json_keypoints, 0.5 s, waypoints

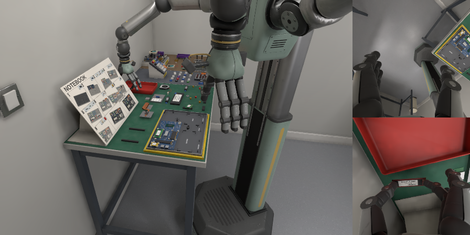R 510 -548 65, 0 0 -100, -76 65 0, 58, tips 0 -40 145, 23 79 145, 0 35 146, -23 82 144. L 397 361 359, 0 0 -100, 1 -100 0, 126, tips 0 76 145, 23 -74 147, 0 -74 147, -23 -74 147. Base. Camera 647 771 620, -28 -81 -52, -94 33 0
{"right": {"points": [509.9, -547.6, 185.4, 539.6, -573.0, 65.5, 480.9, -522.2, 65.3], "thumb": [0.0, -40.5, 145.0], "index": [23.0, 78.9, 144.7], "middle": [0.0, 34.8, 146.0], "ring": [-23.0, 82.1, 143.7]}, "left": {"points": [397.1, 360.2, 479.2, 397.6, 287.7, 358.9, 396.4, 433.8, 359.5], "thumb": [0.0, 75.7, 144.9], "index": [23.0, -74.0, 146.6], "middle": [0.0, -74.0, 146.6], "ring": [-23.0, -74.0, 146.6]}, "base": [0.0, 0.0, 0.000]}

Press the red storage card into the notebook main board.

{"right": {"points": [443.0, -559.6, 192.3, 467.0, -579.8, 72.3, 419.4, -538.9, 72.3], "thumb": [0.0, -33.3, 144.0], "index": [23.0, 79.1, 144.8], "middle": [0.0, 24.6, 144.2], "ring": [-23.0, 82.6, 143.5]}, "left": {"points": [396.2, 359.4, 479.8, 396.8, 286.7, 359.5, 395.6, 432.8, 360.0]}, "base": [0.0, 0.1, 0.000]}
